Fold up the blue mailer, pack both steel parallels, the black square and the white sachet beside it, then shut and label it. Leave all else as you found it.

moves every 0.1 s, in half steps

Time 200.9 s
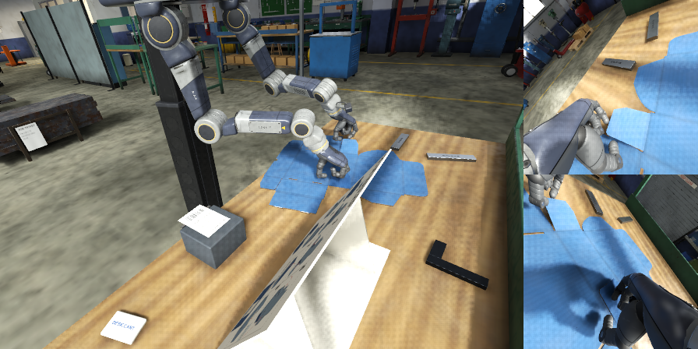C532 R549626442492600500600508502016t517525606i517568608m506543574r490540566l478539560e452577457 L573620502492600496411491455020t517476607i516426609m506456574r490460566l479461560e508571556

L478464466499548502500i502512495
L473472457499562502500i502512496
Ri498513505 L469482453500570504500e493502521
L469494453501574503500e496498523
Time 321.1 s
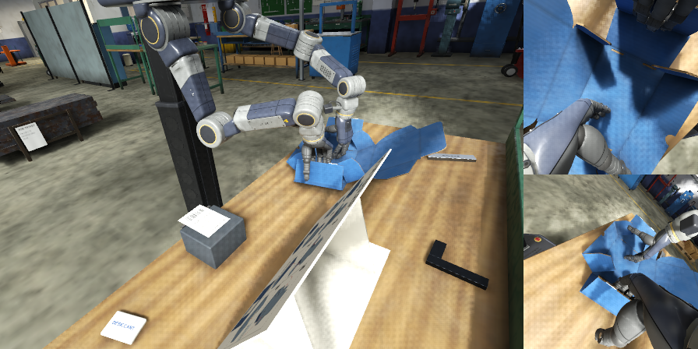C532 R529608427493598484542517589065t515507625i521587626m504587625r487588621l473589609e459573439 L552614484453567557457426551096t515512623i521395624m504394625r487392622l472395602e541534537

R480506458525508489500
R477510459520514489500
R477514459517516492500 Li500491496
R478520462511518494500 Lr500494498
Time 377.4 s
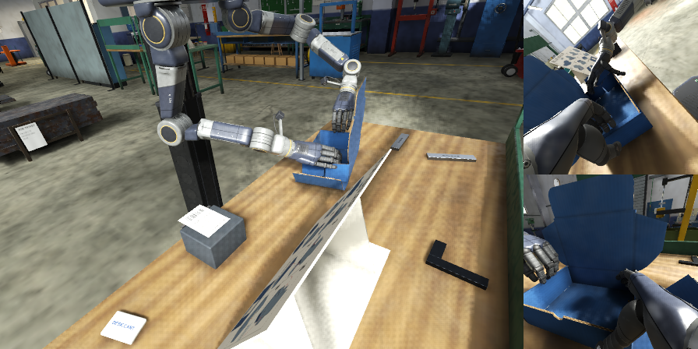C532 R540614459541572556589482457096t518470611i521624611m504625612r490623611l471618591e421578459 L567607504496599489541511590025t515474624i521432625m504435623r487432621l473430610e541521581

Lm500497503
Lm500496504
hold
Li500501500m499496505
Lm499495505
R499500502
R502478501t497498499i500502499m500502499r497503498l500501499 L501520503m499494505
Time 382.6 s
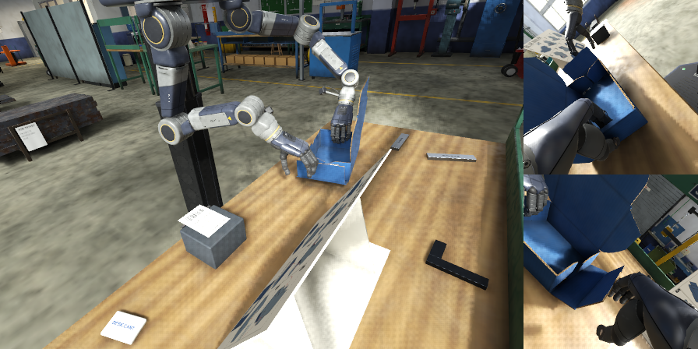C532 R520607426509600497597491479053t515512625i521580626m504580625r488581622l472583609e421578461 L566619502501600504543496590004t515465624i521446625m504446625r487447622l472447609e543522573

R520466542501476494500
R522474543499472493500
R525480542501466494500
R527486543501464494500
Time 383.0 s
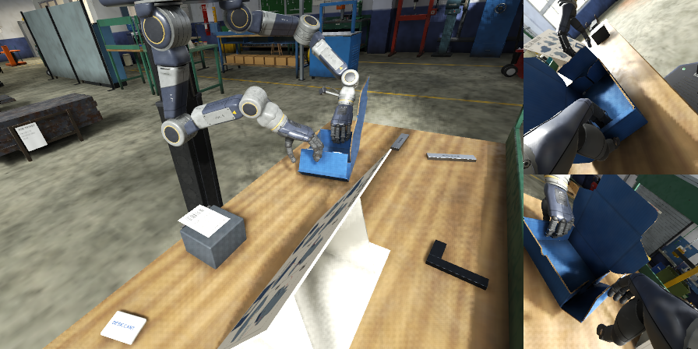C532 R526599437515599500599485503052t515513625i521580626m504580625r488581622l472583609e424579459 L566619502501600504543496590004t515465624i521446625m504446625r487447622l472447609e543522573

R526490540501466494500
R523492532502464495500
R520494524502460495500
R520500520502458495500
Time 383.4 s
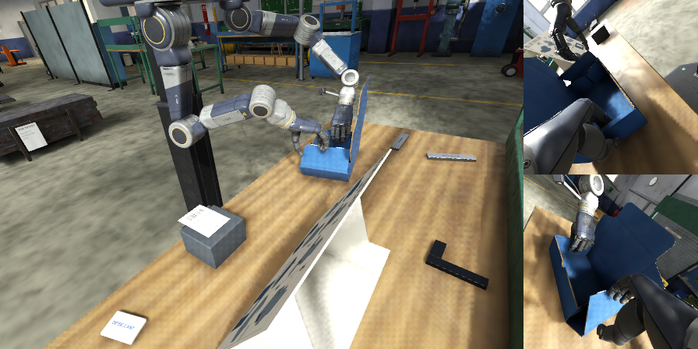C532 R531598445518598506593481531052t515513625i521580626m504580625r488581622l472583609e431579456 L566619502501600504543496590004t515465624i521446625m504446625r487447622l472447609e543522573

R519504517502460496500
R510504507502474496500
R502502501 Li500509497l499501500
hold
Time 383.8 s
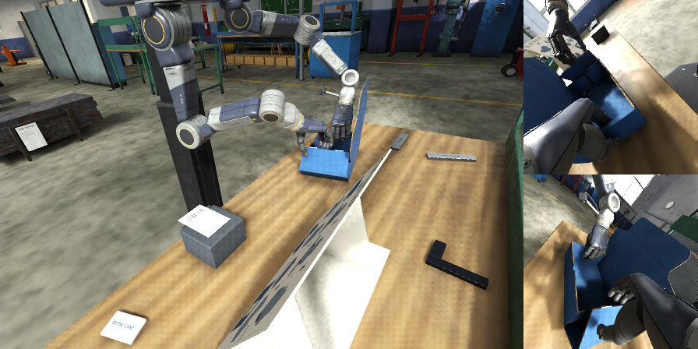C532 R534599447519598511585478548052t515513625i521580626m504580625r488581622l472583609e437579454 L566619502501600504543496590004t515465624i521446625m504446625r487447622l472447609e543522573

hold
Lr501505497l501502499
hold
R498498499
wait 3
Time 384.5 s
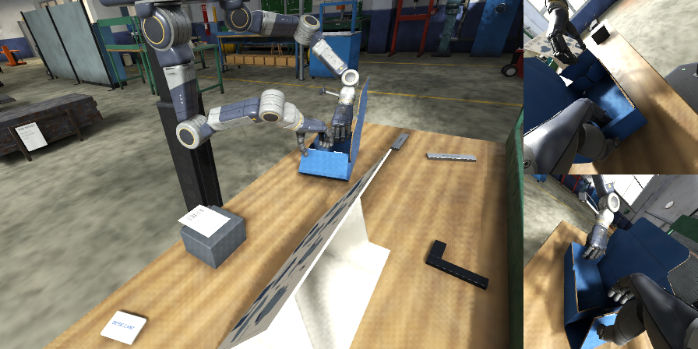C532 R534598447519598511585478548052t515513625i521580626m504580625r488581622l472583609e437579454 L566619502501600504543496590004t516465624i521446625m504446625r487447621l472448609e543522573

R499496497504488495500t500492500i500508500m500509500r500508500l501505500
R501496492507476490500t500483500i500517500m500517500r500516500l500515497
R504498486509472484500t500482500m500518500r500518500l500516495
R504500482515472482500i500511499
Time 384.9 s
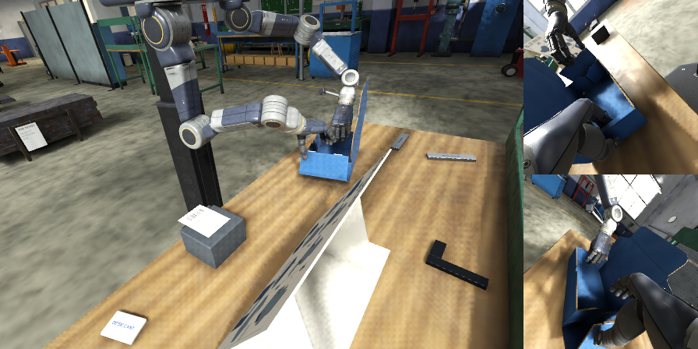C532 R535598446523596518575470559083t515498625i521595626m504596626r488596622l472597606e441579452 L566619502501600504543496590004t516465624i521446625m504446625r487447621l472448609e543522573

R501504478516472483500
R501508478516472485500l499502499
R503512479515472487500l499502499
R503516479515470487500
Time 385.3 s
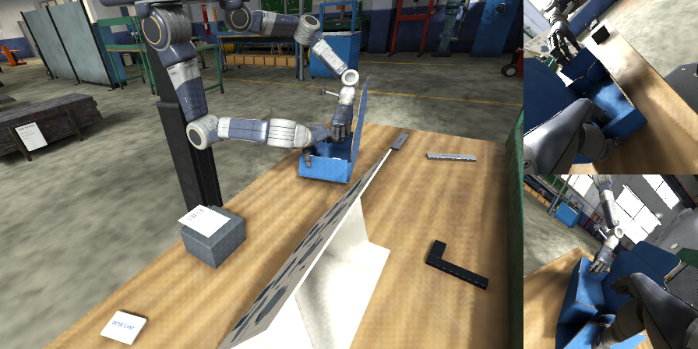C532 R536599442529589535557455569092t515493625i521600625m504600626r488601622l473598605e449578447 L566619502501600504543496590004t516465624i521446625m504446625r487447621l472448609e543522573

R502518481514472489500
R503520484515474491500
R504522491514474493500
R506522496511478494500
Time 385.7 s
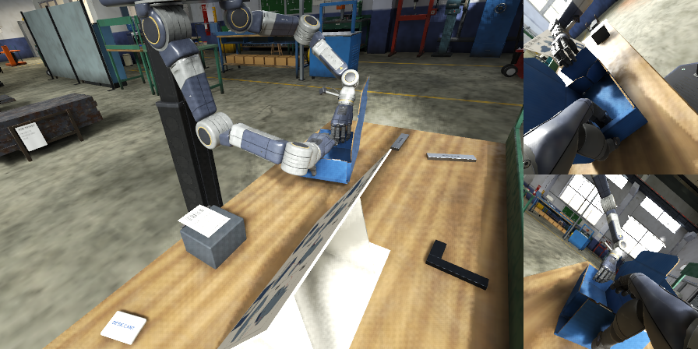C532 R537604439526582551538443573092t515493625i521600625m504600626r488601622l472599605e459574439 L566619502501600504543496590004t516465624i521446625m505446625r487447621l472448609e543522573

R505522504506488496500
R504522511
R505518518
R507510523
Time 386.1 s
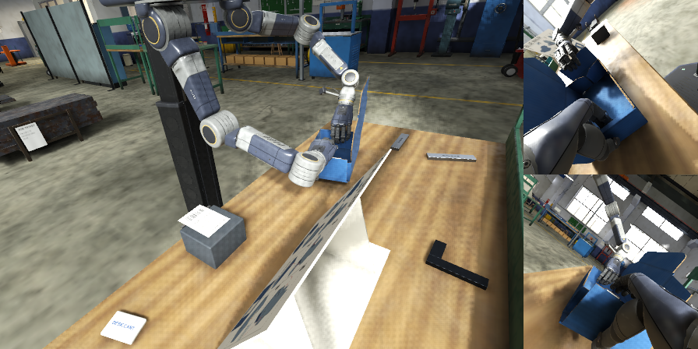C532 R539608441525580555533440573093t514492624i521600625m504600626r488601622l472599605e462572438 L566619502501600504543496590004t516465624i521446625m505446625r487447621l472448609e543522573

R508498526
R509486524t501502500
R509482524
R510482526
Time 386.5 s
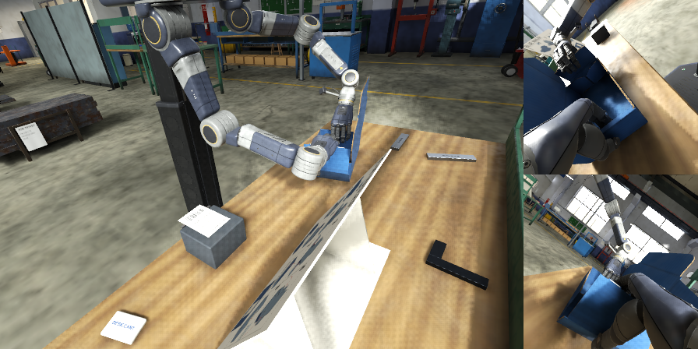C532 R541607446524580554533440573092t515493624i521600625m504600626r488601622l472599605e461573440 L566619502501600504543496590004t516465624i521446625m505446625r487447621l472448609e543522573

R510486526
R511488529 Lm500505498l502501500
R510492526
R509496524t500503501
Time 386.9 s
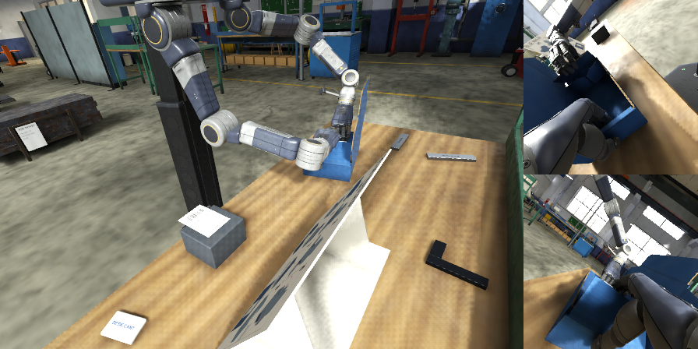C532 R543604452524580554533440573093t515492624i521600625m504600626r488601622l472599605e461573442 L566619502501600504543496590004t516465624i521446625m504446625r487447621l473448609e543522573

R504498515
hold
Rt500503501
Rt500503501
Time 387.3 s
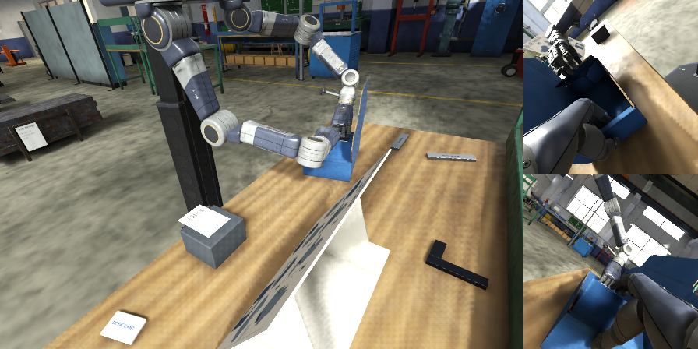C532 R544604454524580554533440573092t515493624i521600625m504600626r488601622l472599605e461573443 L566619502501600504543496590004t516465624i521446625m504446625r487447621l473448609e543522573

Rt500502501i500494501m500496500r500497500l500496502 Ll500501499
R499500497505498498500t500501500i500486501m500489500r500489500l500489504
R501500494508496497500t500499500m500489500r500489500l500489503
R499500493507498494500i500490500m500488500r500489500l500491502
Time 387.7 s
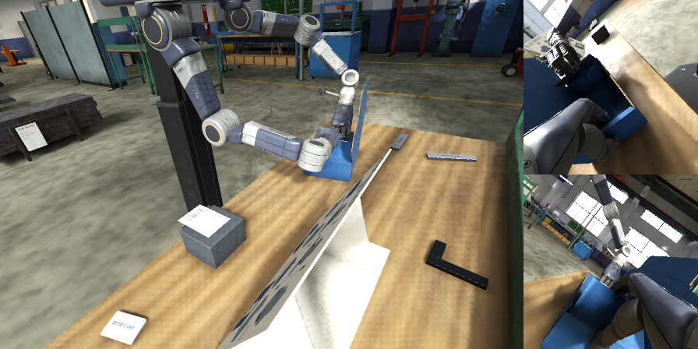C532 R544604453525578558531437572083t515491624i521588626m504589626r488590622l472587609e462573442 L566619502501600504543496590004t516465624i521446625m504446625r487447621l473448609e543522573

R498502495506500496500t500502501i500503500m500501500r500495500l500499500
R495504496505500498500t499513503i500501500m500501500l500502500
R497504497t500521504i500495500m500500499r500498500 Ll499500500
R498504499500500500500t500527504i500489500m500496500
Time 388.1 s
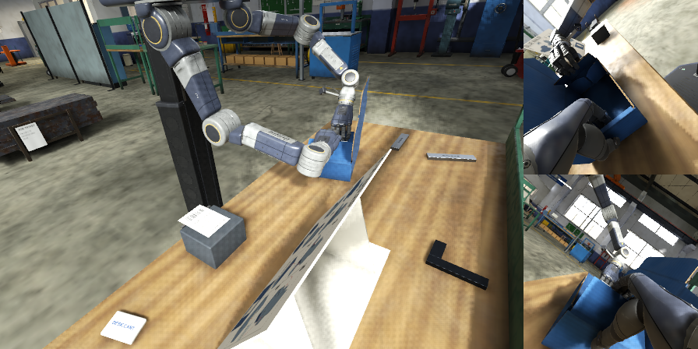C532 R544604452526576559530435570079t515494625i521588626m504588625r488589622l472589609e463572441 L566619502501600504543496590004t516465624i521446625m504446625r487447621l472448609e543522573

R497506501497500501500t500524503m500496500l500499500
R499510502492500503500t500524503i499489500m500496500l500497500
R500512504489500506500t500524502 Ll501501500
R500512509482500510500t500523502
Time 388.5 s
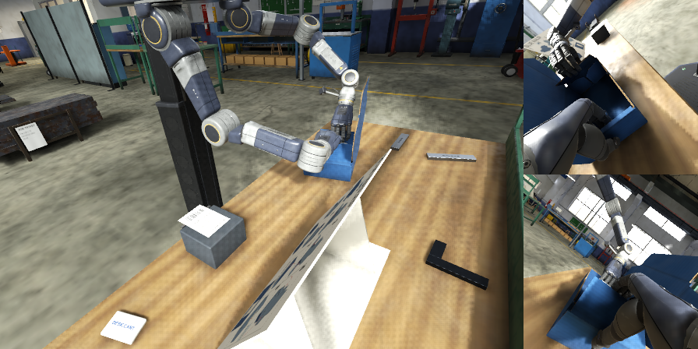C532 R544606451523582553532442575075t515496625i521587626m504585625r488589622l472587609e462573441 L566619502501600504543496590004t516465624i521446625m504446625r487447621l472448609e543522573

R501516512477500512500i500489500r500495500
R503518512473500512500
R503518512470500513500
R502518514469500515500
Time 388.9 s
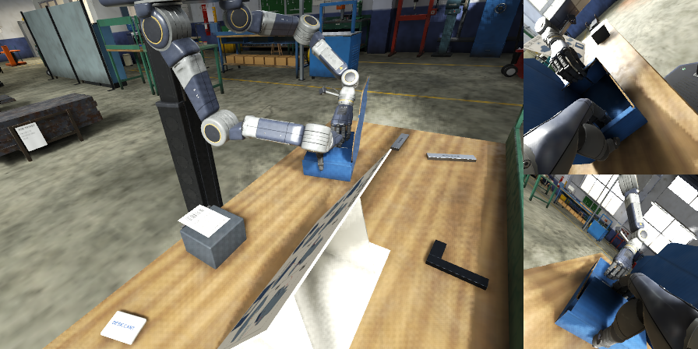C532 R544609452514594532537465586072t515499626i521586626m504584625r488588622l472587609e461573442 L566619502501600504543496590004t516465624i521446625m504446625r487447621l473448609e543522573

R502518514472500514500t500519502r500495500l500499501
R502514510483500508500
hold
hold
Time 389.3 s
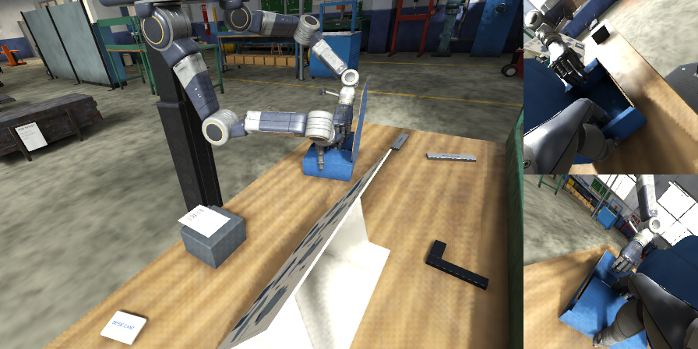C532 R545610453510597521538477589071t515499626i521586626m504585625r488588622l472587610e462573443 L566619502501600504543496590004t516465624i521446625m504446625r487447621l473448609e543522573

R498498499513500495500t501513502i500492500r500496500
R499488497524498491500t500504501i500497500m500499500r500499500
R501482498532498488500t499500500i500501500m500501500r500501500l500501500
R500480500534500487500t499500500i500502500m500503500r500502500l500503500
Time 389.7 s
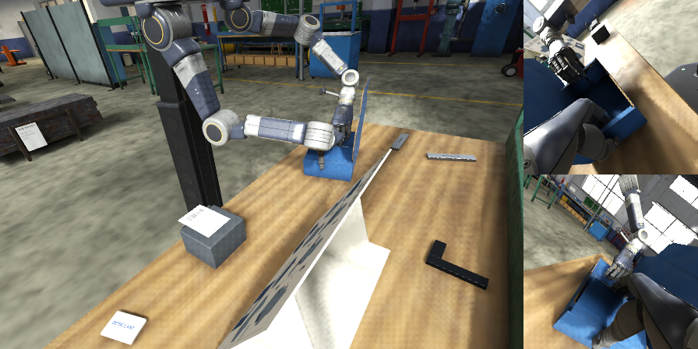C532 R545607453516591538535459584076t515495625i521588626m504585625r488589622l472587610e462573442 L566619502501600504543496590004t516465624i521446625m504446625r487447621l473448609e543522573

R497478501535500485500t500499500i500503500m500504500r500503500l501501500
R496478498536500483500i500503500r500503500l500502499
R496482494536500483500m500502500l500503499
R495486491533500486500t501504501l499504499
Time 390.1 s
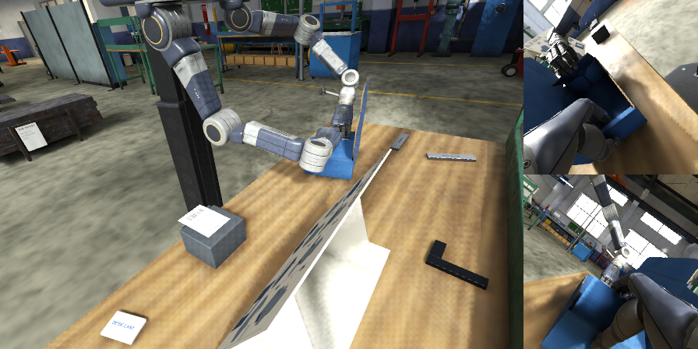C532 R545603453526575561529434569084t515491624i521591626m504589625r488592622l473589609e463572441 L566619503501600504543496590004t516465624i521446625m504446625r487447621l473448609e543522573

R496492494519500491500
Rt500506502
Rt500507502
Rt500508502i500499500
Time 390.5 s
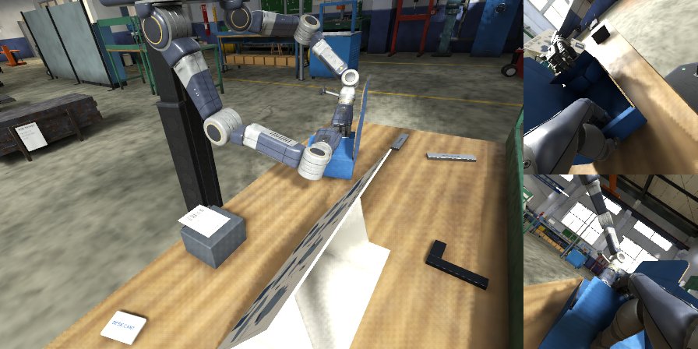C532 R545602453528571565527430566085t515491624i521592626m504590625r488592622l472591609e464572440 L566619503501600504543496590004t516465624i521446625m504446625r487447621l473448609e543522573

Rt500508502
Rt500509502
R499498502502500501500t500506502i500503501m500504500r500504500l500504498
R498498504503500499500t500496497i499510500m500516499r500512500l500508496
R498496504505500498500t500493496i499510499m500519499r500512499
